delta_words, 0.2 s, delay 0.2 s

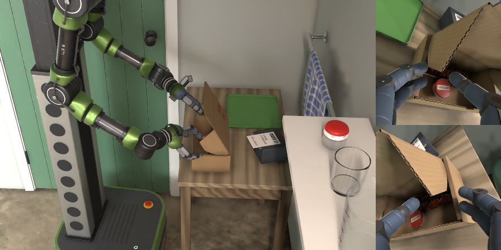R 41 1233 1460, 79 57 24, -12 51 -85, 55, tips 0 -36 145, 12 36 146, -12 37 146. L 51 1231 1683, 77 57 -30, 2 -48 -88, 30, tips 0 24 145, 12 -24 147, -12 -23 146. Base. Camera 1357, 0 61 79, 100 0 0

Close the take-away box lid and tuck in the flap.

R left 18 up 13 near 5 tipnear 1 ccw 4 tipleft 11 close 1t500500500i500500500m500499500 L left 16 up 9 away 6 tipaway 4 cw 4 tipleft 9t500500500i500500500m500500500 B500500500
